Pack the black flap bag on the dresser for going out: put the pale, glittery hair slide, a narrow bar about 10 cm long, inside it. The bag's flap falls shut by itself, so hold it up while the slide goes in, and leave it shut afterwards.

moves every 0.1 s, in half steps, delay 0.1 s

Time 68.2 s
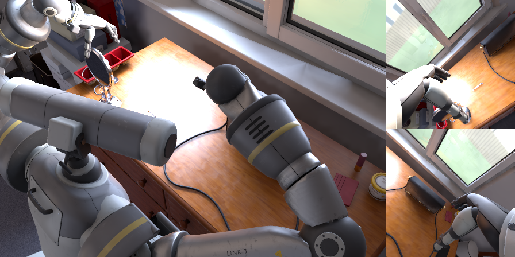C547 R526656398500600500574500568080t513490603i518589604m503590605r489590602l476588586e545637315 L430656475500600500426500432081t513510603i518411604m503410605r489410602l476412586e350661460

hold
Rm500499500
Ri498500500m500484499r500491501l500498501
Ri496500500m500463488r500464495l502480506
Ri496500500m501453468r502446473l505455497
Ri497500500m502464463r502456456l506448473
Rm501484473l503467461
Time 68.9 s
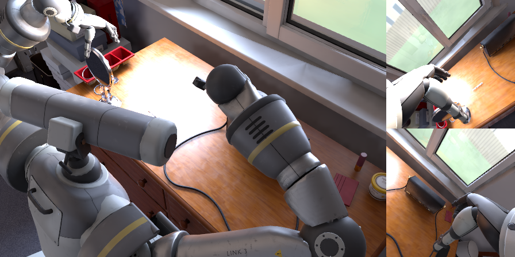C547 R526656398500600500574500568064t513490603i514589604m504545585r490543588l479554589e545637315 L430656475500600500426500432081t513510603i518411604m503410605r489410602l476412586e350661460

Rm501496488l502489470
Rm500499494l500500486
Rm500500496r500501496l501500495
Rm500500497l500501497 Lm500501500
Rr500501497l500500499 Li498500500m500516499r500509501l500502501
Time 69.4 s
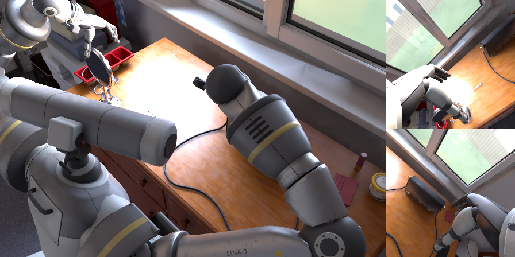C547 R526656398500600500574500568060t513489603i513589604m505537563r491533558l482532551e545637315 L430656475500600500426500432081t513510603i518411604m503411605r489410602l476412586e350661460

Rl500500499 Li497500500m500537488r500536496l502520506
Li496500500m501547468r502554473l505545497
Li497500500m502536463r502544457l506552473
Lm501516473r502521462l504533460
Li499500500m501504488
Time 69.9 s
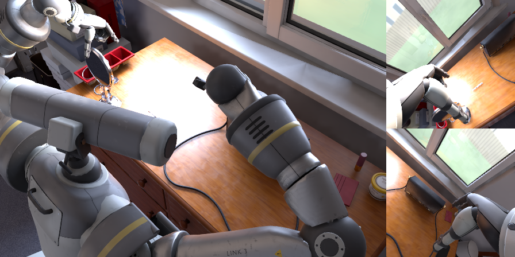C547 R526656398500600500574500568061t513489603i513589604m505537562r491534556l482532550e545637315 L430656475500600500426500432061t513510603i514411604m505462572r491466570l482465574e350661460

Lm500501494l500500488
Lm500500496r500500498l500500496
R504508500503502501500t500504501i500497501 L512504497r500499497
R513520501506504504500t500505501i500496501 L531510491502502499500r500499497
R525534502509506505500 L556518484502504499500
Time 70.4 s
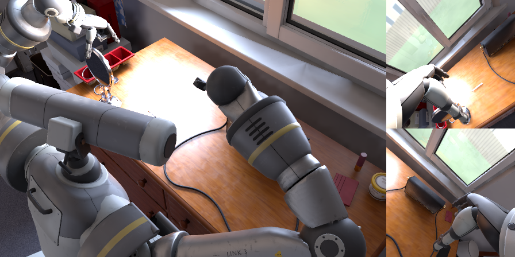C547 R526658398499600501574499567058t513491604i513587604m505537562r491534556l482532550e546637315 L432657475500600500426500432061t513511603i513411604m505463563r491467557l482468551e351661461

R530544504511508506500t500505501i500495501 L574524479501506497500
R535554504515508509500t500506500i500494500 L584528476501506497500
R539560505517510510500i500494500 L589530474503506497500
R544564505519512509500t500504500i500495500 L594532474503506497500
R544566505519512509500t500505500i500495500 L594532474503508497500e565474528
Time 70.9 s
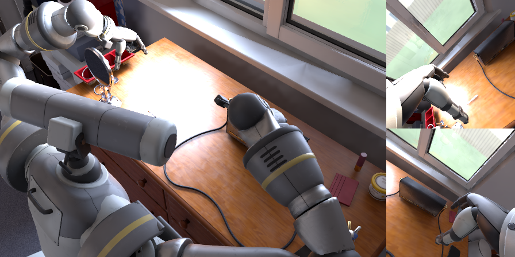C547 R535671400493599515580497560045t513500604i513578605m505537562r491534556l482532550e548648308 L453664469502600502423503436061t513511603i513411604m505463563r492466556l482468550e362656467

R542566506519512509500t500505500i500494500 L592532475502508495500
R543564503519512509500t500505500 L591530473502506495500
R544566505518512512500t500504500i500495500e494534466 L593532472501506497500
R544566505518512512500t500504500i500495500 L594532474501506497500
R544566505519512509500i500495500 L592530475503506497500
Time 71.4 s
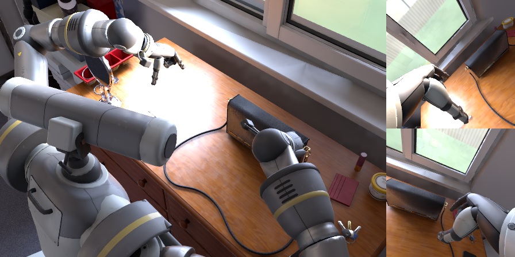C547 R547689402486593533586495550035t513506605i513571605m505537562r491534556l482532550e547660298 L479673462505600503419506442061t513511603i513411604m505463563r492466556l482468550e383650474

R544568505519512509500t500503500i500495500 L592532475503506497500e587492510
R542566506519510509500t500504500i500495500 L594532474502508495500e587494504
R540566507517510510500t500504500i500495500 L594530474502508495500
R534568509517510510500t500504500i500495500 L591530473503506497500
R530572513517508508500t500504500i500495500 L591532473503506497500
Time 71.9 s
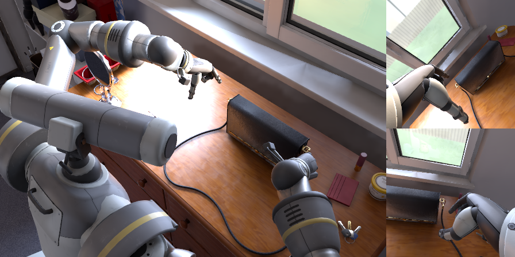C547 R558707404482585550591496540026t513511605i513563605m505537562r491534556l482532550e546669293 L504681455508600505416510447061t513511603i513411604m505463563r492466556l482468550e407648476

R523572518516504506500t500504500i500495500 L594532474503506497500
R514568522514502507500t499504500i499495500 L592532475503506497500e583510481
R509562520511502506500t499505500i499495500 L586536478502506495500e575512478
R506556519511502504500t500505500i500495500 L581542480500506496500e569520478
R504552518510500502500t500505500i500495500 L569550487501504497500e559526481
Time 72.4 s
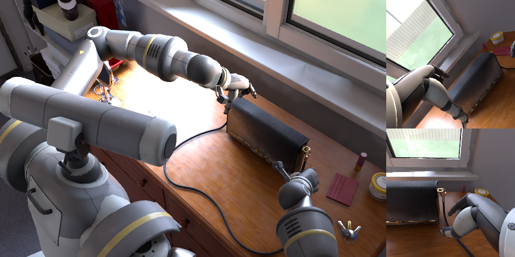C547 R563725409479576561593497537016t512517605i513556605m505537562r491534556l482532550e546678295 L529691448511599506413513452061t513511603i513411604m505463563r492466556l482468550e431651472

R505546517508500503500t500505500i500495500 L552556495
R506536513506500504500t500505500i500495500 L538550497
R502530510505500502500t500505500i500495500 L528542499
R501524508504500500500t500505500i500497500e500512511 L522532499
R501518508503500501500t500505500i500498500 L517524499
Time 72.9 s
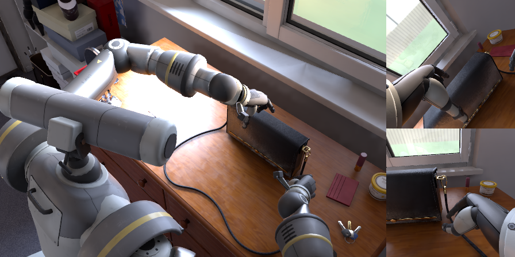C547 R564736413477572566593497537005t513525605i513549606m505537562r491534556l482532550e546685299 L541704446512599507413514453061t513511603i513411604m505463563r492466556l482468550e443659467

R502510504503500501500t500505500 L509514500
Rt500503499i500496499
Rt501509497i502490496m500500498r500500498l500501499
R500500500t500502500i500501500m500500501r501500500l501500500 L500500500
Rm500500501r500500501 L500502500
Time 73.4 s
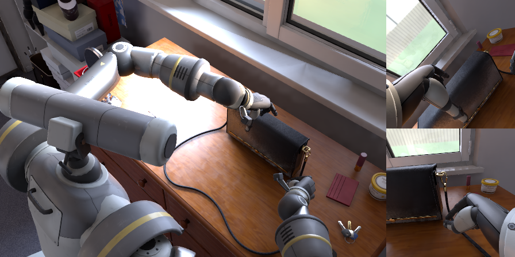C547 R564738414476571567593496537000t513532603i514542604m505537561r491534555l482533549e546687300 L543706446512599507413514453061t513511603i513411604m505463563r492466556l482468550e445661467

R505506507m500500501r500500501l500500501 L502508499
R514512516 L503516501
R521516523 L503522503
R528518529 L503524503
R530514533 L501522502
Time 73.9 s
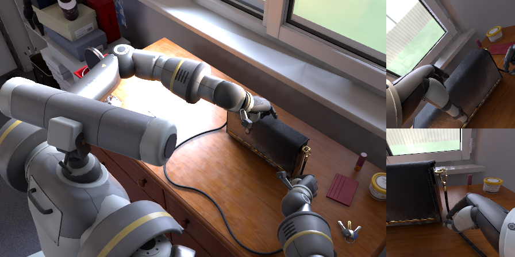C547 R568741418476571567593497537000t513531604i514548606m505537563r492534556l482533550e547688304 L543710447512599507413514453061t513511603i513411604m505463563r492466556l482468550e445663466

R529510531 L501520502e502504499
R522506530 L500520500
R513506525 L500524500
R504504520 Li501504502
R499502513 L498520501i502507503
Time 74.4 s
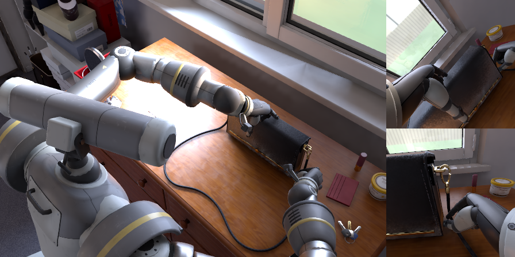C547 R573743425476571567593496537000t513531604i514548606m505537562r492534556l482533550e548689313 L544713447515599508413516453064t513511603i511404601m505463563r492466556l482468550e445664466

R496500511 Li502510504
R494500507 L498516501i503512505
R494500507t503498501 Li503514506
Rt504497501 Li503516506
Li503517506
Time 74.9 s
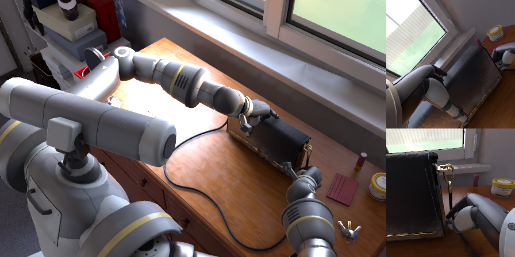C547 R573743426477571567593496536000t510533604i514548606m505537562r492534556l482533550e548690315 L544713447515599508413517453064t513511603i511405601m505463563r492466556l482468550e445665466

Rt505496501 Li503517506
Rt506496501 Li503516505
R495500504t507496501 Li503516505
R489502500 L496524502i503516505
R486500497t508495502 L496526502
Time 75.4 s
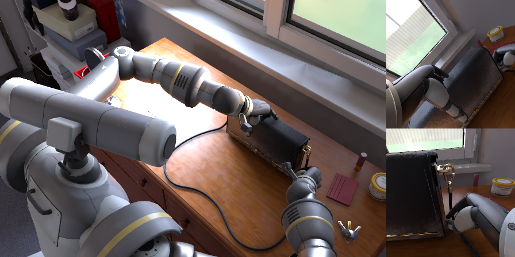C547 R572743426477571567593496536000t510533603i514548606m505537562r492534556l482533550e548690315 L544712447516598508413518453062t513511603i512410603m505463563r492466556l482468550e445665467

R483498496
R483496496t507492503 Li502515504
R483496496t507490503
R482494495t507488503
R481494495t506488503 Li502513504
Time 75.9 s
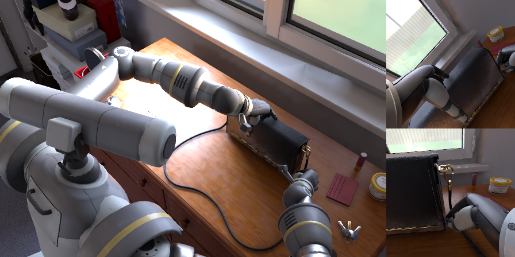C547 R569743423477571567593496536000t513536603i513548606m505537562r492534556l482533550e547691311 L544712447517598508413519454061t513511603i513412604m505463563r492466556l482468550e445665467

R481494497t506487503
R481492497t506486503
R481492495t506485504
R481494495t506485503
R480494498501494502500e503488492
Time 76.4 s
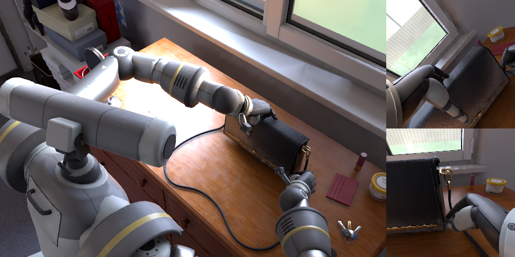C547 R566740420477571567593496536000t513534604i513548606m505537562r492534556l482533550e547690307 L544712447517598509413519453061t513511603i513412604m505463563r492466556l482468550e445665467

R478492501502486505500t505485503 L498528501
R479490503503482507500t505485503 L498524501
R477490503503486507500t506484503 L499520503
R478492505503492507500 L500512504i503512503
R486492502503494507500 L502504504
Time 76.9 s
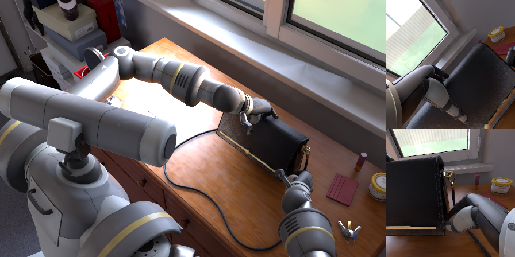C547 R562738419468569565589499545005t515524606i513548606m505537562r492534556l482533550e548685305 L544711448516598508413518453060t513511603i513412604m505463563r492466556l482468550e445665467

R487490501504494509500t503496501 L501492502
R491492500501496508500t502500500 L502482504i501506501
R495494498t500504500 L503478503i500501500
Rt499506499 L503486501i499493498
Rt498507499 L500498500i498487497
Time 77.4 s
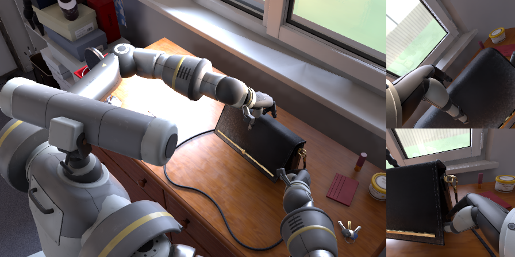C547 R560736418462565565588503548008t517522607i513548606m505537562r492534556l482533550e548683304 L545706448513599507413515453054t513511603i515425608m505463563r492466556l482468550e446662466

Rt498507499 Li498487497
Rt498506499
Rt498504499 Li499495498
Rt498503499
R500506500 L500506500
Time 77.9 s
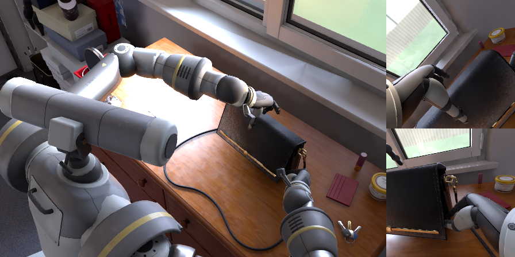C547 R560736418462565565588503548000t513531605i513548606m505537562r492534556l482533550e548683304 L545706448513599507413514453061t513510603i513411604m505463563r492466556l482468550e446662466

Rt499500499
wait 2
Rt500498500
Rt501498501
hold
Rt501498501
Rt501497501
hold
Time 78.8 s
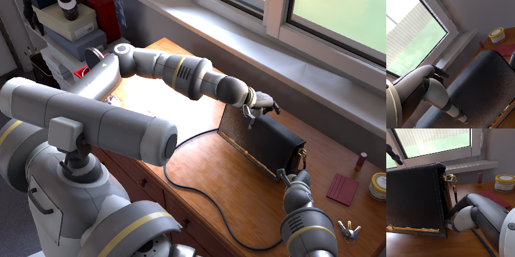C547 R560736418462565565588503548000t512532604i513548606m505537562r492534556l482533550e548683304 L545707448513599507413514453061t513510603i513411603m505463563r492466556l482468550e446662466

hold
R498502501
Rt501497501
hold
hold
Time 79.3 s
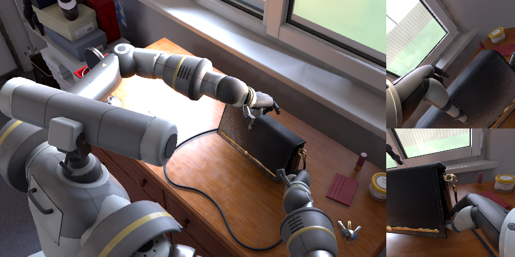C547 R560736418462565565588503548000t512531605i513548606m505537562r492534556l482533550e548683304 L545707448512599507413514453061t513510603i513411603m505463563r492466556l482468550e446662466

hold
hold
Rt501499500
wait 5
Rt501499500
hold
hold
hold
Rt500500501
hold
hold
hold
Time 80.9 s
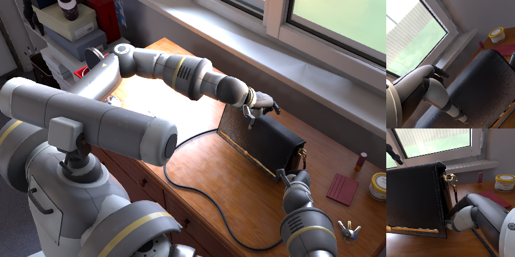C547 R560736418462565565588503548000t513531605i513548606m505537562r492534556l482533550e548683304 L545707448512599507413514453061t513510603i513411603m505463563r492466556l482468550e446662466

hold
Rt500499500
Rt500499499
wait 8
Rt501499501
hold
hold
hold
hold
hold
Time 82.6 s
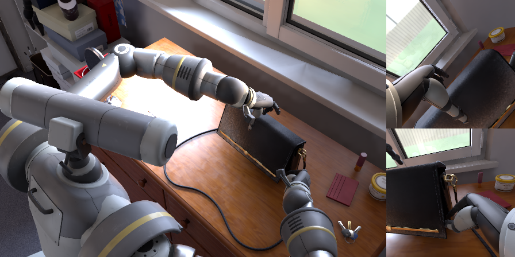C547 R560736418462565565588503548000t513531605i513548606m505537562r492534556l482533550e548683304 L545707448512599507413514453061t513510603i513411603m505463563r492466556l482468550e446662466

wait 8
Rt501500500
Rt501500500
Rt501500500
Rt500499500
Rt500499500
hold
hold
hold
Rt500500501
hold
R499500498 L498498501t500495501i500507502e499490498
R489498496499504498500 L497478503t500492501i500511499
R483490492498510496500t500499500 L494452507t500489496i500513494
R482484493501506502500t500498499 L491430510t500488491i500511489
R484482494502496510500 L485416515t500489487i500509488
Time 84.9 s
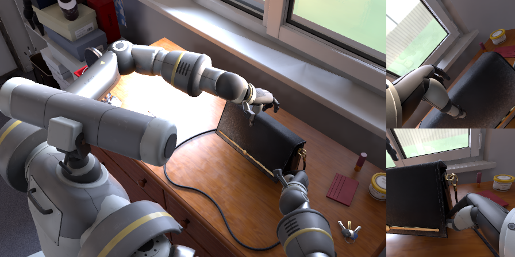C547 R558736417465566566589503545000t512532605i513548606m505537562r492534556l482533550e547684303 L545702449513599507413514453047t513502604i513423603m505463563r492466556l482468550e445659466

R484484494504490518500 L464430533499496503500t500490490i501509493e464462513
R484482494504490520500 L441460554500492504500t500490494i501509497e443474525
R486478493502496519500 L428490569498490505500t501490498i501510500e430494530
R485474491499502518500t501498501 L425508572498490505500t501494499i501505500e424506531
R484468489496506517500 L423516573498490505500i500505500e422510527
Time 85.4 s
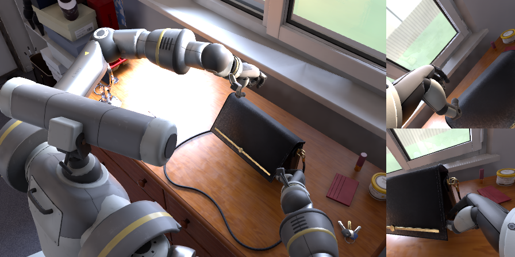C547 R554731416453559566586514549000t512531604i513548606m505537562r492534556l482533550e548678300 L533688460510599507415512449022t513485591i514438592m505463563r492466556l482468550e433652471

R486466489496508517500 L423518573500490504500i500502500e423512523
R487464490497510519500 L423518573500490504500e423512518
R487462490499512518500t502500500 L422520571498488505500t500498500e425512513
R490458493497514514500 L421524569498488505500t500499500i501503499r500500499e426514511
R493456494497514512500 L419530564498490505500t500494498i501507497m500500498r500500498l500499498e426518506
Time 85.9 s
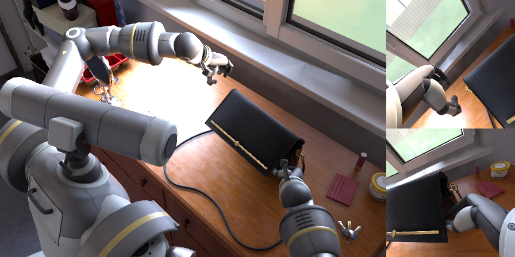C547 R550721413449551569586530541000t512530604i513548606m505537562r492534556l482533550e547674296 L512693480505600506420508440017t514482591i514442592m505463562r492466556l482468550e412655477

R497456497499514512500 L417546549498492505500t500498500i500500499m501500500r500500499l500499500e423524503
R500452500498514510500 L419558533500494504500i499498501e426526500
R503454501497514512500 L419566525499494503500m500500501r500500501e429528496
R506452504499516512500 L420568522499494503500
R508454508499516512500t501500501 L417568521499494503500
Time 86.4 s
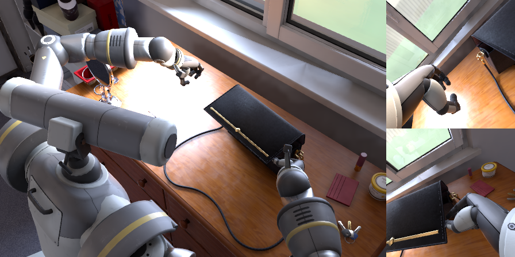C547 R550708412453548574587540529000t513531604i513548606m505537562r492534556l482533550e546670294 L489706493501600505425504434013t514479590i514443592m506463562r492466555l482467550e391661478

R511454510499514512500 L419568520499494503500
R514460511499512512500 L422568521499494503500
R514466511498512510500t500499500 L424566520499494503500
R514472511500512509500t500499500 L429560518499494503500
R514476511499510507500 L437552515499496503500
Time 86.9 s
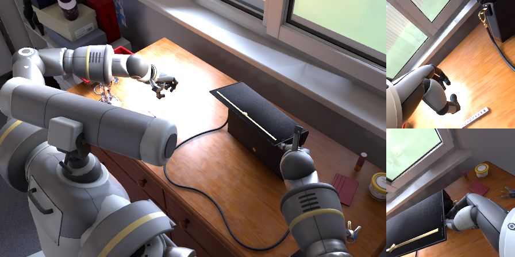C547 R553697415459544580585550517000t513532605i513548606m505537562r492534556l482533550e547667297 L467725498498600504428502430013t514479591i514443592m505463562r492466556l482467550e373669473

R512482508498506505500 L449544514501496502500
R508486508500504504500 L459536511501496502500
R504492505501504502500 L468526507
Rt500498500 L479518507
R500500500500500500500 L488510503
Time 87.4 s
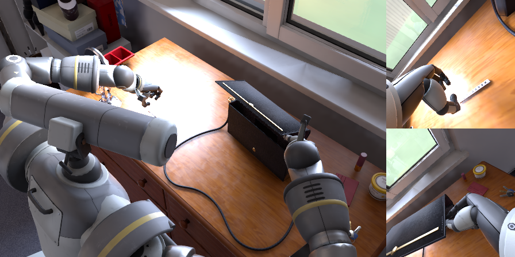C547 R556692417462542582583554511000t513532605i513548606m505537562r492534556l482533550e548665299 L454736502497600504431501428013t514479591i514443592m505463562r492466556l482467550e364671469

hold
L500500500
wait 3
L500498500
R501498502
L500498500
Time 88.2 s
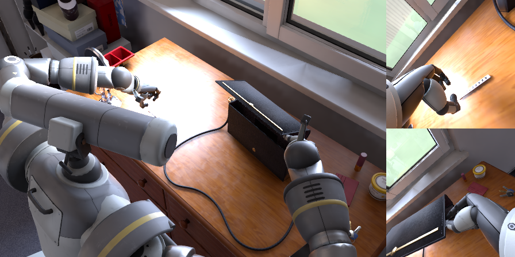C547 R556692417462542582583554511000t512531604i513548606m505537562r492534556l482533550e548665299 L453737502496600504431500428013t514479591i514443592m505463562r492466556l482467550e363671469

hold
hold
Rt501500500 L499522498
L501544497
L501552497498498501500
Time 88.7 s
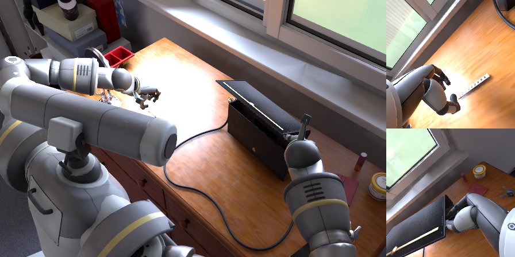C547 R556692417462542582583554511000t512531604i513548606m505537562r492534556l482533550e548665299 L453740502496600504431500428013t514479591i514443592m505463562r492466556l482467550e363672469

L501544497e514504507
L497534499
L500522500
L500512500
L500504500
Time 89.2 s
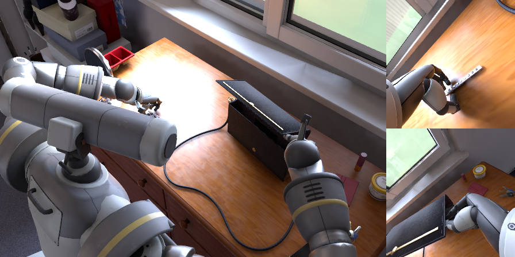C547 R556692417462542582583554511000t513531604i513548606m505537562r492534556l482533550e548665299 L453749501496600503431500427013t514479591i514443592m505463562r492466556l482467550e367673470

hold
Rt501500500
Lt500498500i500502500
Lt501495500i501505500
hold
Li500505500
Lt500498500i500505500
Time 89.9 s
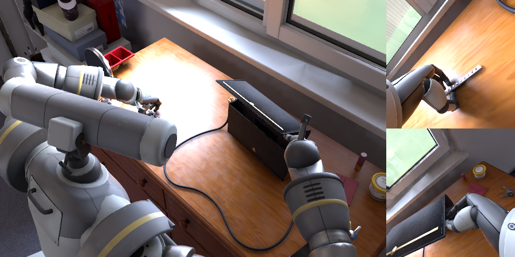C547 R556692417461542582583554511000t513531604i513548606m505537562r492534556l482533550e548665299 L453750501496600503431500427007t515475591i515447592m505463562r492466556l482467550e367674471

Li501505500
Lt500498500i501505500
Lt500497500i501505500
Li500505500
Lt500500499i500501499
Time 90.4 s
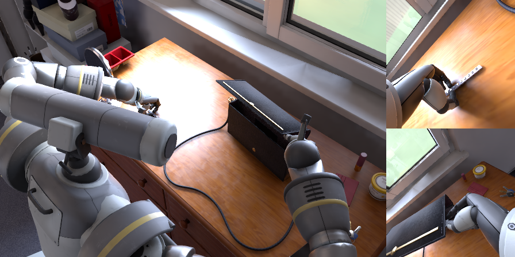C547 R556692417462542582583554511000t513531604i513548606m505537562r492534556l482533550e548665299 L453750502496600503431500427001t515472591i516454592m505463562r492466556l482467550e367674471

Rt500500501 L500504500t500496497i500504497m500500499r500500498l501500498
Lt501491495i502507495m500500497
L500504500t501490495i502508495r500500497
L500506500t501490496i501509496m500500497l500500498
Lm500500497r500500498
Lr500500498l500500498
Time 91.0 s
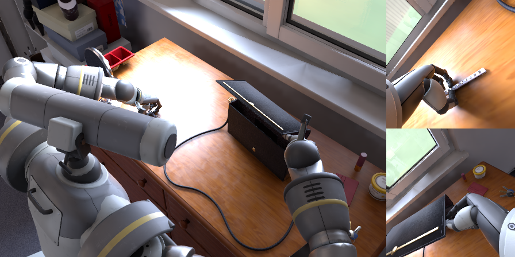C547 R556692417462542582583554511000t513531605i513548606m505537562r492534556l482533550e548665299 L453750502496600503431500427000t514471589i520455590m505463559r492466553l482467548e367674471

Rt501500499 Li496506497m500500497r500500498l501500498
hold
Lt505491496i498507496m500500498r500500498l500500498
Lm500500498r500500498
hold
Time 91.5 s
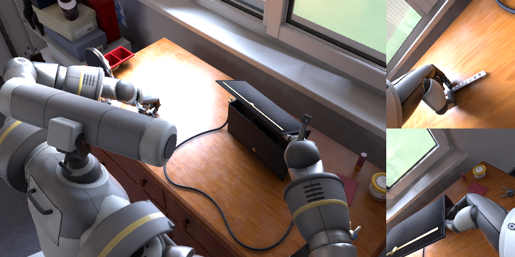C547 R556692417462542582583554511000t513531604i513548606m505537562r492534556l482533550e548665299 L453750501497600503431500427000t513471589i516455591m505463555r492466550l482467545e367674471

Lm500499498r500499498l500499498
hold
L496506502
L496500502
Rt500499500 L498492501r500499500l500499500
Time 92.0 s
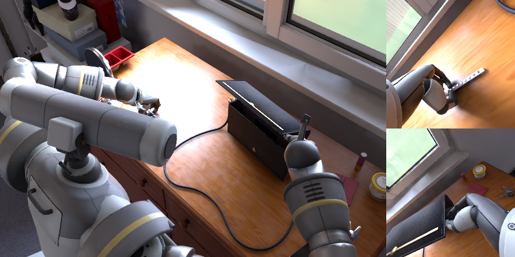C547 R556692417461542582583554511000t513531604i513548606m505537562r492534556l482533550e548665299 L453750501497600503431500427000t514471589i516455591m505462553r492466548l482466543e367674471

L500476500
L504464498504500498500t501493497i501506496
Rt500500501 L506464493513504499500t501497499i501503498m500500501
L510468489523508499500m500501503r500500502l501501502
L518464486531510495500
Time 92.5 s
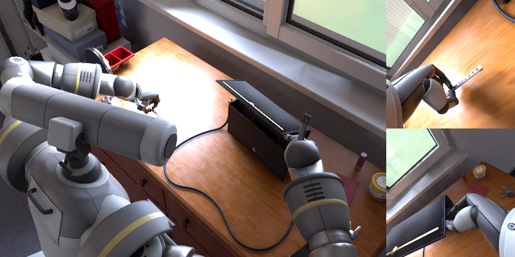C547 R556692417462542582583554511000t512531604i513548606m505537562r492534556l482533550e548665299 L453743501497600507431503428000t515471590i516455591m505462553r492465548l482465543e365673470

L522460481533510494500
L523460479535512496500m500500502r500500502l500501502
R500500500 L524460476535512496500t500497499
L528460475535512496500t500496499i500504499
L530458474535512496500t500495498i500504499
